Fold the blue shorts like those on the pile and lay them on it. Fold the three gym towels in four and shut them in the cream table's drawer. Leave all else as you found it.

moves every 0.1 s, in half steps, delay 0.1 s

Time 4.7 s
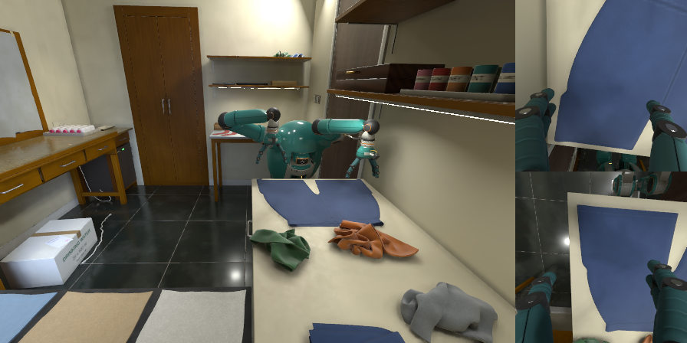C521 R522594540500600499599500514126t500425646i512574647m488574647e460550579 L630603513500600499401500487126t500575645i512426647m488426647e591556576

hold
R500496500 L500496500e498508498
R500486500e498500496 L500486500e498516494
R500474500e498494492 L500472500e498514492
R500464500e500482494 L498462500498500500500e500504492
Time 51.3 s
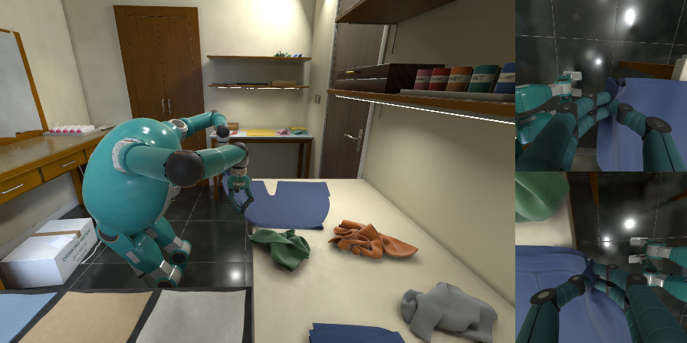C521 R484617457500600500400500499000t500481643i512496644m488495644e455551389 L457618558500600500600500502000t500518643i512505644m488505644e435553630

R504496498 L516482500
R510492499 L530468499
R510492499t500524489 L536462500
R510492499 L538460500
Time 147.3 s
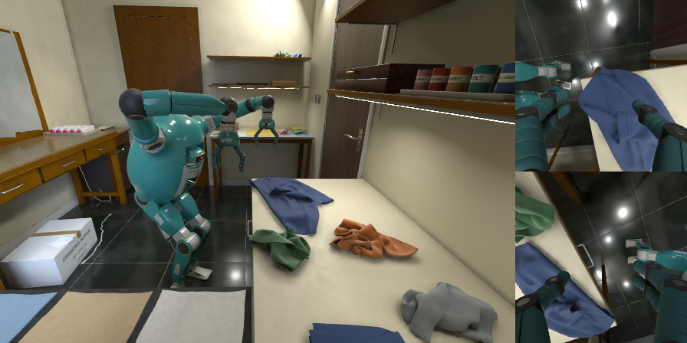C521 R473578471500600500406500535089t500446645i512553647m488553646e406517440 L516580577500600500598500482089t500554645i512447647m488447646e494534648

hold
hold
hold
hold
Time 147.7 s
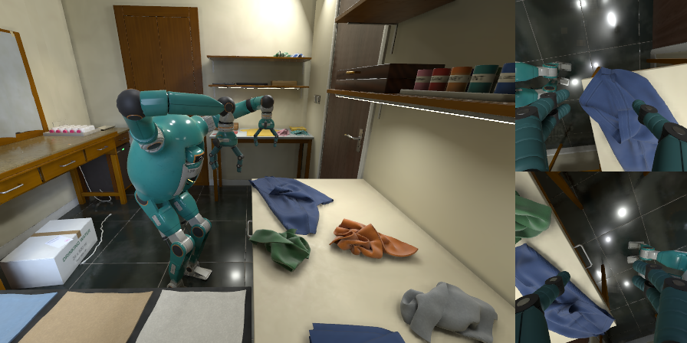C521 R472578471500600500407500536089t500446645i512553647m488553646e403517442 L516581577500600500598500481089t500554645i512447647m488447646e494534648

hold
R508504512494488496500t500507500i500497500m500496500 L500506504496486504500t500493500i500504500m500504500
R518510522487476491500t500515500i500489500m500488500 L502514508489472510500t500485500i500512500m500512500
R522512527486470489500i500489500m500487500 L504518512486468512500i500512500m500512500
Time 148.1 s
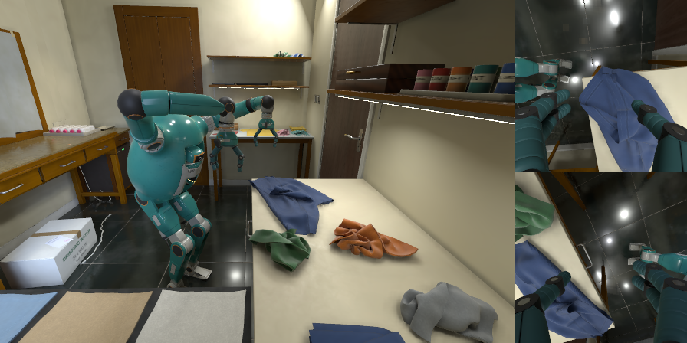C521 R473579472502600497405503530085t500450645i512552647m488551646e404517442 L515581577498600497599502488084t500551645i512449647m488449646e494535649

R521512525486470489500t500507500i500489500m500487500 L503516510485468510500t500492500i500512500m500512500
R519512524486470489500t500502500i500488500m500488500 L502514508487468509500i500511500m500511500
R520512526486470489500t500501500i500488500m500488500 L502516508487468511500t500498500i500505500m500505500
R520512526486470489500t500508500i500488500m500488500 L501516511487468511500t500496500i500505500m500505500
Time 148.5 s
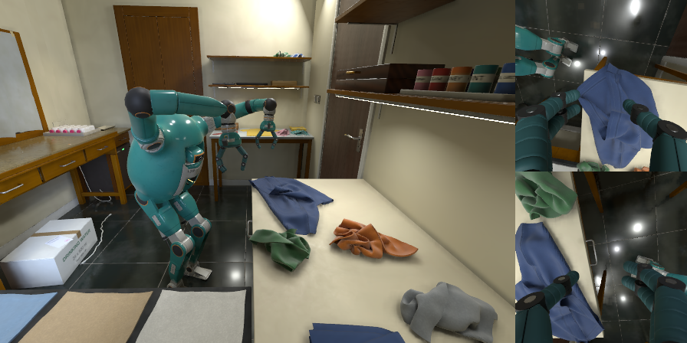C521 R478581477512598487401513507060t500460645i512537647m488536646e408516444 L516585579492599485599510512059t500540645i512464647m488464646e492537655

R521512525486472489500t500512500i500495500m500495500 L502516513487468511500t500495500
R520512526485472487500t500512500i500494500m500495500e516490514 L501516511486466512500t500499500i500501500m500501500
R520512526485470487500t500502499i500496499e516490514 L502516508486466512500t500493499i500506499m500506499
R519512524486470489500t500510497i500487497m500488498e518496513 L500516509487468511500t500498500i500501500m500501500
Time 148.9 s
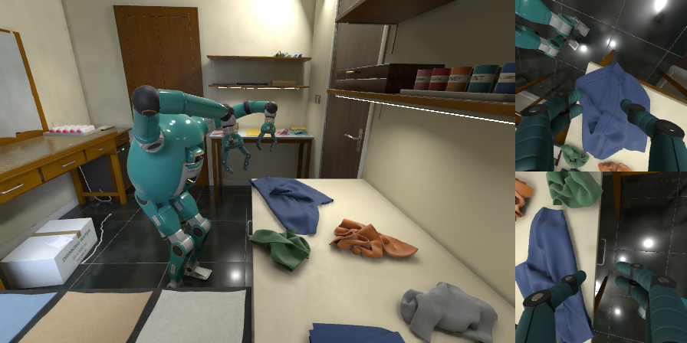C521 R482584482522596480403519487042t500470646i512529647m488528646e412515447 L516588581489596475593519531053t500536645i512466647m488466647e488539662

R520514523486472489500t500504499i500497499m500498499e517498512 L501518511487468511500t500493499i500505499m500505499
R520514523486470489500t500513497i500493498m500493498 L501518511487468511500t500501500i500498500m500498500
R520510523486470489500t500498501i500504501m500505501 L503516510487468509500
R519512524486472489500t500496502 L500516509487468511500t500503501m500497501
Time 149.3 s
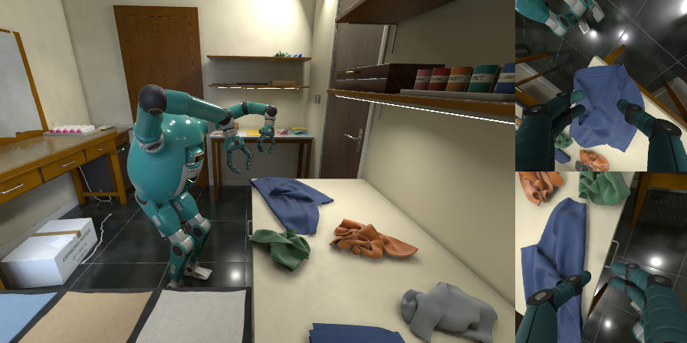C521 R488587488536590476412524460024t500479643i512521645m488520645e416514450 L517592583489591461579532553046t500532645i512469646m488469646e484541668

R519512524486472489500 L500516509487468511500
R520514523486470489500i500502501 L500516509486468512500
R520514523486470489500 L500516509486468512500
R520514523486470489500 L500516509487468511500
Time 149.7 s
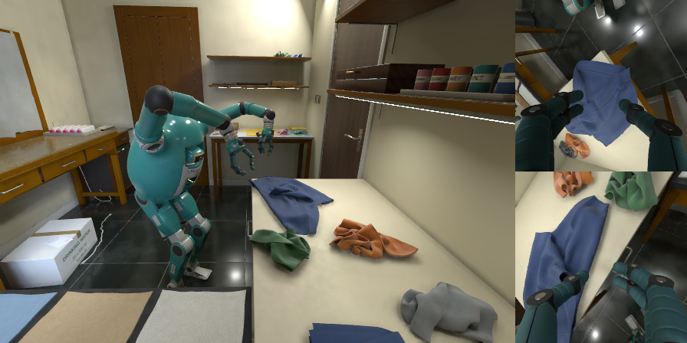C521 R493589493548584475425525439034t500474645i512525646m488525646e421514452 L517595585492586449561545566050t500534646i512467646m488467647e478542674

R520512523486470489500e517502512 L500516509487468509500
R519512524486472489500e517500512 L501518511487468509500
R519512524486472489500e516502510 L500516509487468511500
R520514523486470489500 L500516509487468511500
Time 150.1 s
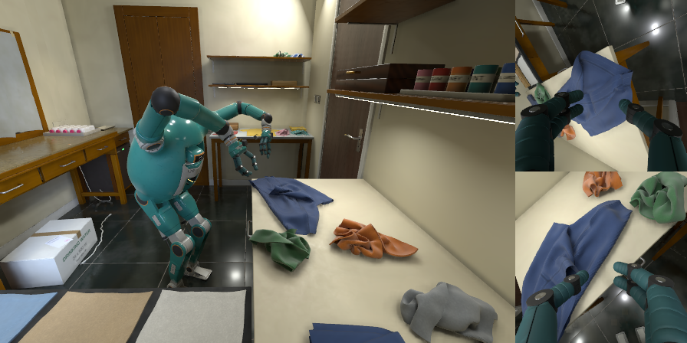C521 R497592499560577478442522421035t500474646i512525647m488525646e425515455 L517599587499580440540555573050t500534646i512467646m488467647e473541679

R521514521486470489500 L500516509487468511500
R520512523486470489500 L498516510486468512500
R520512522486472489500 L498518510486468512500
R520514523486470489500 L500516509487468511500
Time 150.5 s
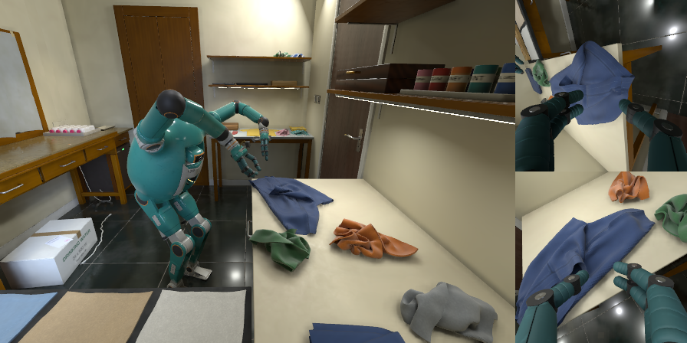C521 R502594504570570484463516408035t500474646i512525647m488525646e428517456 L518602588507574433516566574050t500534646i512467646m488467647e467541683

R520514523486470489500 L499516507487468511500
R521514521486470489500e513512505 L499516507487466511500
R521512521486470489500 L499516507487468509500
R520512523486472489500 L500516509487468509500
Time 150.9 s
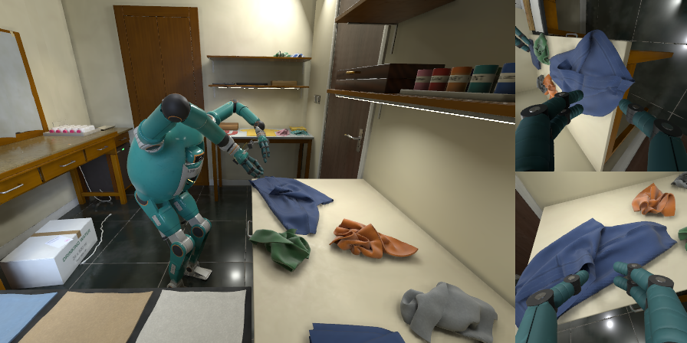C521 R507597509578562493486508401035t500474646i512525647m488525646e432521457 L518606590519568429492573568050t500534646i512467646m488467647e463540685

R519516520486474489500 L499520507489470510500
R512536512492482493500 L500538504494482505500
R504558504e524540499 L498558501496494502500
R500568500 L500568500
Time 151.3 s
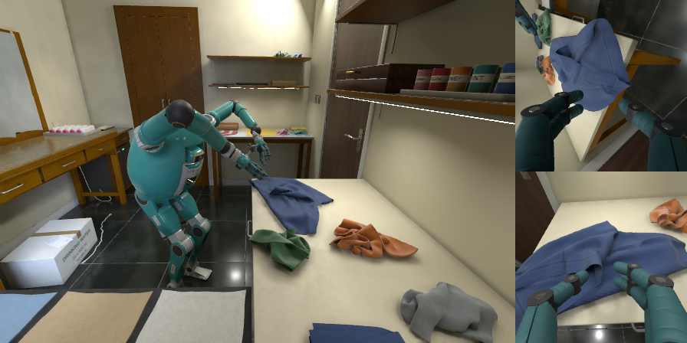C521 R510603513582557501502500400035t500474646i512525647m488525646e435526457 L518612591527564428477577560050t500534646i512467646m488467647e461540686

R500562500 L500564500
R498540501 L498540501
L499512503
hold
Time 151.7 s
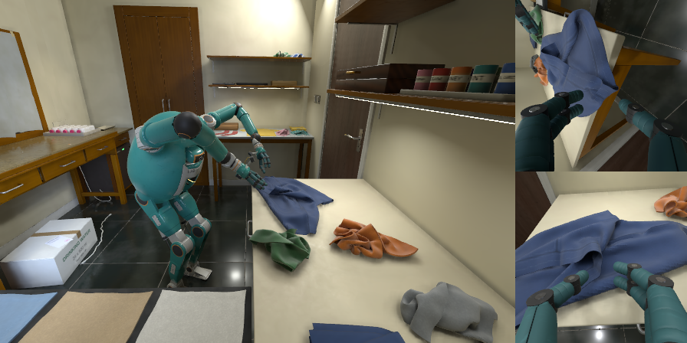C521 R511614513582557501501500400035t500474646i512525647m488525646e440535457 L518623591527564428477577560050t500534646i512467646m488467647e466544684

R500500500 L501500502
hold
hold
hold
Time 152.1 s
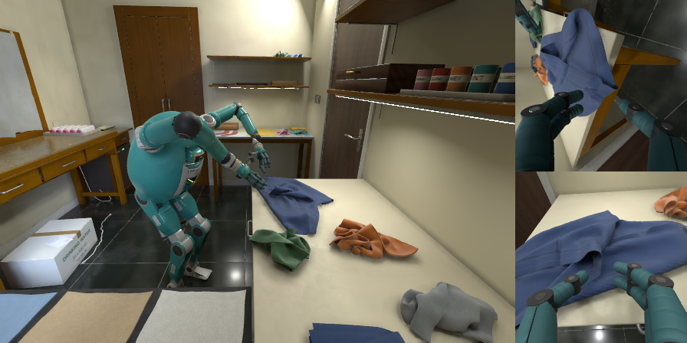C521 R511614513582557501502500400035t500474646i512525647m488525646e440535457 L518623591527564428477577560050t500534646i512467646m488467647e466544684

R508510503 L500510496
R517520503 L502518490
R521524505 L501524488
R521522505e516514514 L501522488
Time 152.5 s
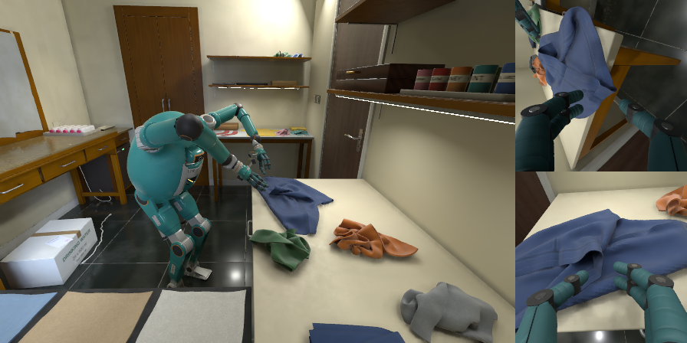C521 R513617513582557501502500400035t500474646i512525647m488525646e441537457 L518626590527564428477577560050t500534646i512467646m488467647e468545684

R521522505e516512514 L502522490
R520522504 L504524489
R521520503 L506522486
R527514500 L508516480
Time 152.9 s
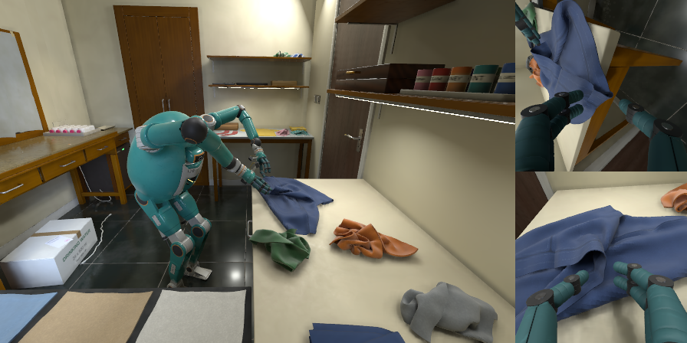C521 R517621514582557501502500400035t500474646i512525647m488525646e445541460 L519631587527564428477577560050t500534646i512467646m488467647e472548682

R524512499 L507512479
R521510501 L506510481
R518506500 L505508484502498499500
R509504500 Le498524505
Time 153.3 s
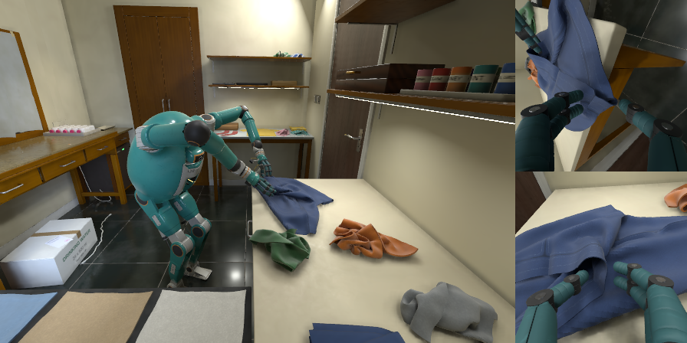C521 R522624514582557501501500400035t500474646i512525647m488525646e447543462 L520633583526564428477577559050t500534646i512467646m488467647e477549677

L501502497e486536521
hold
Re501496502 L503490505e482516518
R503486501
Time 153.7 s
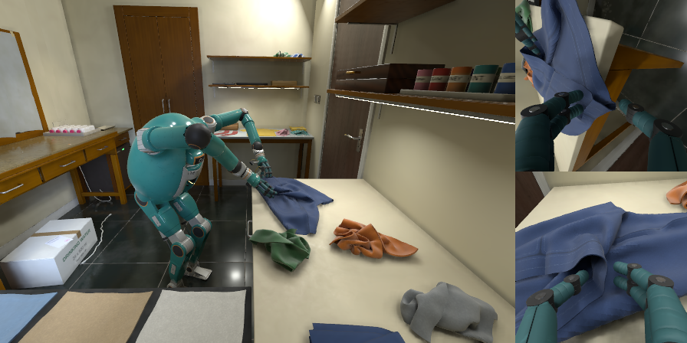C521 R523626514582558501501500400035t500474646i512525647m488525646e447546461 L520635583527564428477576560050t500534646i512467646m488467647e477554678

hold
hold
hold
hold
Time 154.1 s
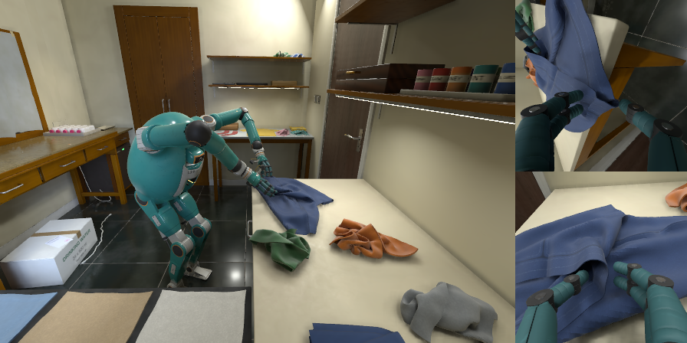C521 R523624514582557501502500400035t500474646i512525647m488525646e447544463 L521634582527564428477577560050t500534646i512467646m488467647e477552678

R500498500
L499498498
hold
L500500500
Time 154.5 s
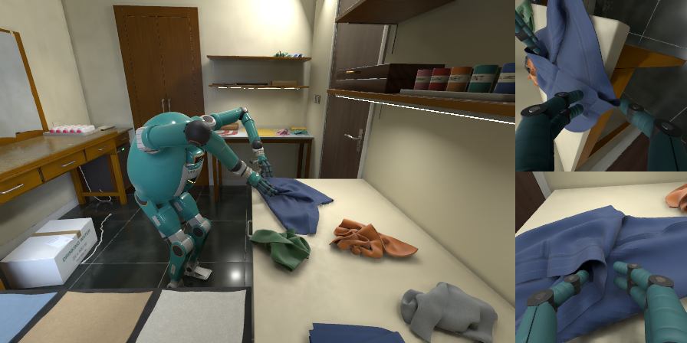C521 R523624514582557501502500400035t500474646i512525647m488525646e447543463 L520634582527564428477577560050t500534646i512467646m488467647e477552678

hold
Rt500502500i500498500m500499500 Lt500498500i500501501m500502500
Rt500505500i500495500m500496500 Lt500495500i500504501m500505500
Rt500505500 Lt500495500i500505500m500505500
Rt500505500i500495500m500496500 Lt500495500i500505500m500505500
Rt500505500i500495500m500496500 Lt500494500i500506500m500506500
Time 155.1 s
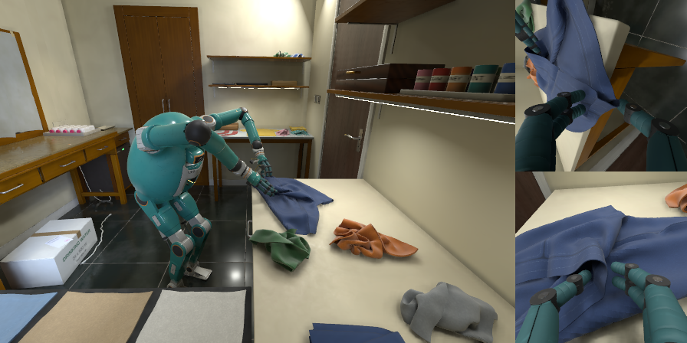C521 R523624514582557501502500400027t500478646i512521647m488522646e447543463 L520634582527564428477577560042t500530646i512470647m488471647e477552678

Rt500505500i500495500m500496500 Lt500494500i500505500m500506500
Rt500505500i500495500m500496500 Lt500494500i500505500m500506500
Rt500505500i500495500m500496500 Lt500494500i500506500m500506500
Rt500505500i500495500m500496500 Lt500494500m500506500
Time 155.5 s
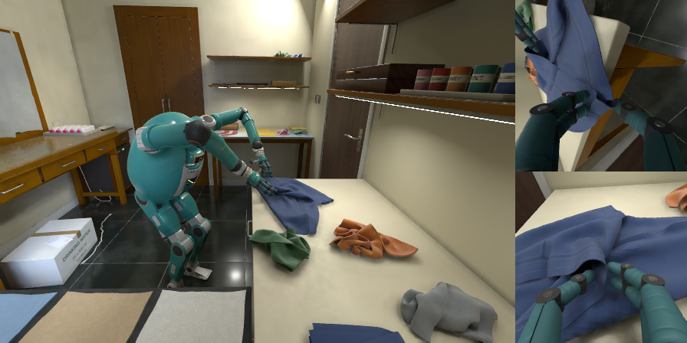C521 R523624514582557501502500400016t500484645i512516647m488518646e447543463 L520634582527564428477577560030t500523646i512476647m488477647e477552678

Rt500505500i500495500m500496500 Lt500494500i500505500m500506500
Rt500505500i500495500m500496500 Lt500494500i500506500m500506500
Rt500505500i500495500m500496500 Lt500494500i500506500m500506500
Rt500505500i500495500m500496500 Lt500494500i500506500m500506500
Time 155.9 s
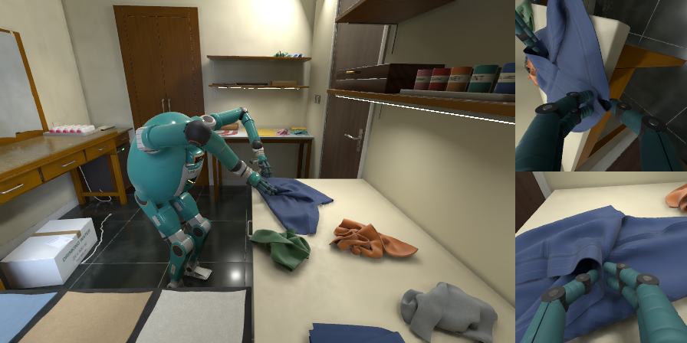C521 R523624514582557501502500400006t500489646i512511647m488514646e447543463 L520634582527564428477577560018t500517646i512481647m488483647e477552678

Rt500505500i500495500m500496500 Lt500494500i500506500m500506500
Rt500505500i500494500m500495500 Lt500494499i500507499m500507499
Rt500506499i500494499m500495500 Lt500494499i500507499m500507499
Rt500506499i500493499m500495500 Lt500494500i500508499m500507499
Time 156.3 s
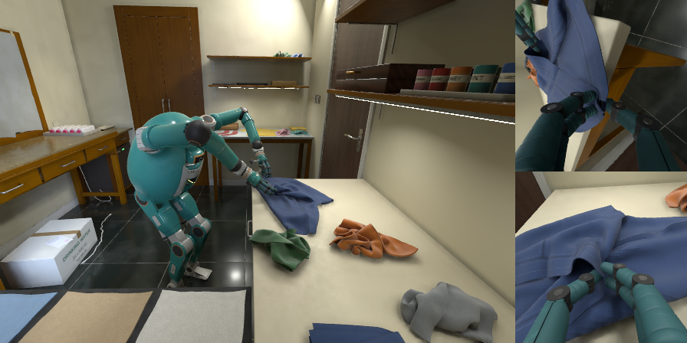C521 R523624514582557501502500400000t500493647i512507648m488509647e447543463 L520633582527564428477577560005t500510646i512486648m488490647e477552678

Rt500502499i500496499m500494500 Lt500495500i500503499m500506500
Ri500496498m500493499 Lt500494499m500507499
Rm500492499 Lt500493499m500508499
Rt500512495i500490496m500492497 Lt500491496i500510497m500509496
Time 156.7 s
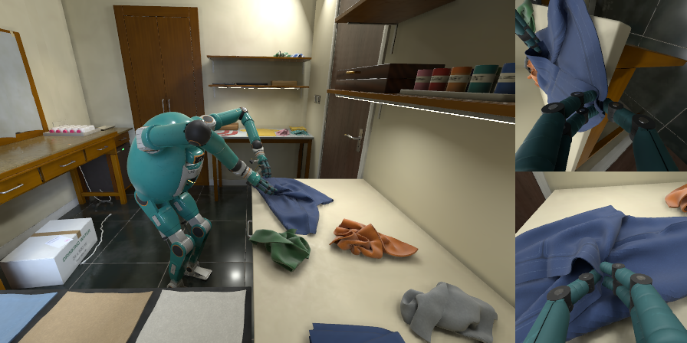C521 R523624514582557501502500400000t500492647i512506648m488507648e447543463 L520633582527564428477577560001t500507647i512486648m488491649e477552678

Rt500523488i500482492m500485492 Lt500480489i500519493m500518491
Rt500532480i500475486m500478486 Lt500471481i500527488m500526485
Rt500533478i500475485m500476485 Lt500470480i500527487m500528485
Rt500532479m500476486
Ri500476486 Lm500527485
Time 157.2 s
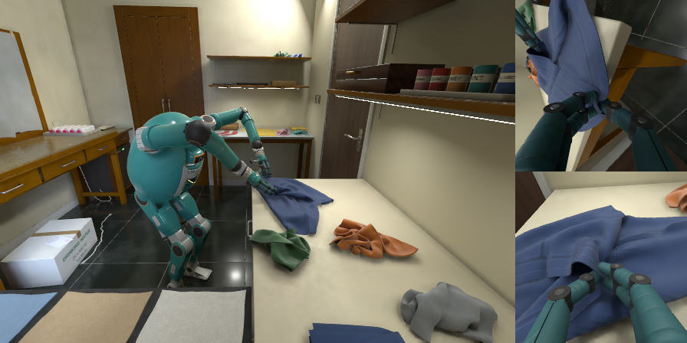C521 R523624514582557501502500400000t500494646i512503647m488506647e447543463 L520633582528564428477577559000t500505646i512489647m488492648e477552678

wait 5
R502502499
hold
hold
hold
hold
R497484495 L501490502
R496466491 L501476502
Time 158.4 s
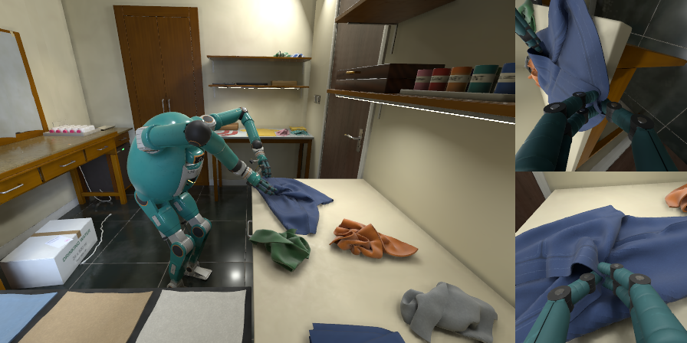C521 R523624514582557501502500400000t500494646i512503647m488506647e447544463 L520633582528564428477577559000t500505646i512489647m488492648e477552678

R495456489 L500466500
R494460487 L499466498
R494460487e480464492 L499466498e492492502
R495462489e481464494 L500466500e486484507
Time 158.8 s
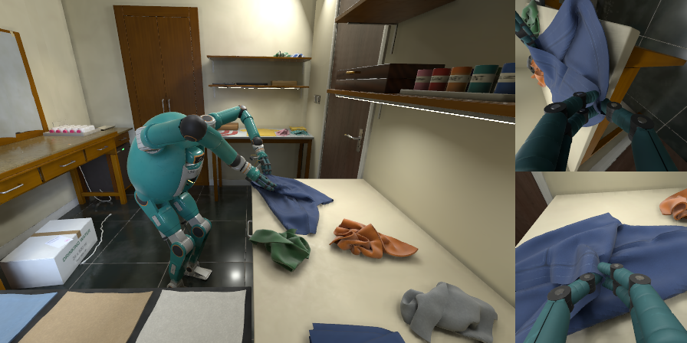C521 R522616512582557501501500400000t500494646i512503647m488506647e444538460 L520627582528564428477577560000t500505646i512489647m488492648e475548679

R496460488e479468493 L501466502e486482507
R495466489e481474494 L499468498
R499472494 L499478498
R499494498
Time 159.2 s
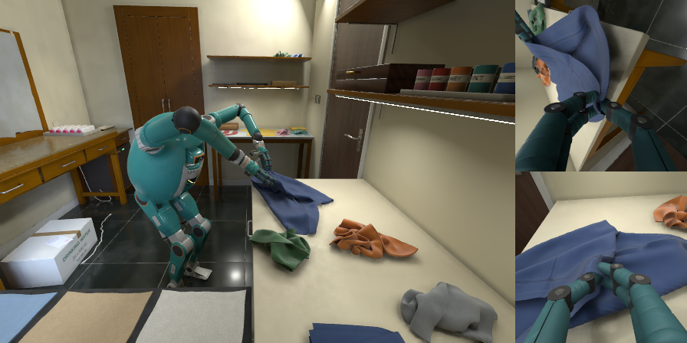C521 R521607509582557501502500400000t500494646i512503647m488506647e439530458 L520619582527564428477577560000t500505646i512490647m488492648e472545681

hold
hold
hold
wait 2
L500502500
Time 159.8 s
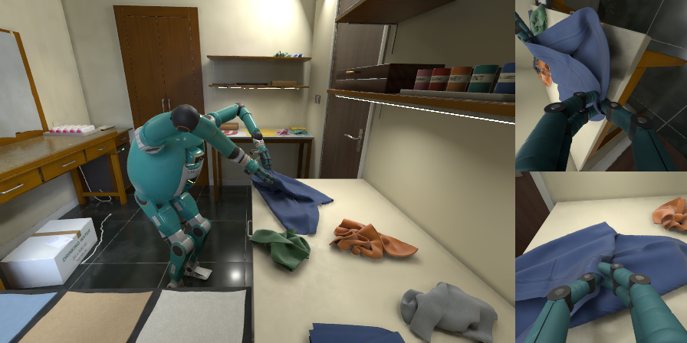C521 R521607509582557501502500400000t500494646i512503647m488506647e439530458 L520619582527564428477577560000t500505646i512490647m488492648e472545681

hold
hold
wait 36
R497498499501502502500 L501498502
R487488502504508507500 L508484503507500501500
